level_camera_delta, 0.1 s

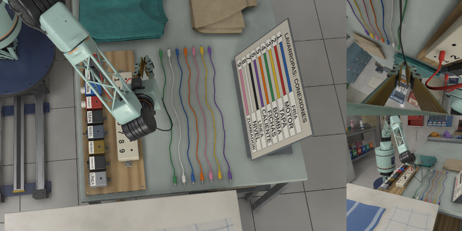R -45 1569 771, 3 49 87, -95 29 -14, 11. Base. Camera 1686, 4 94 34, 100 -4 0

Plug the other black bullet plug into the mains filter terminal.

R486476469490496484489 B500500500
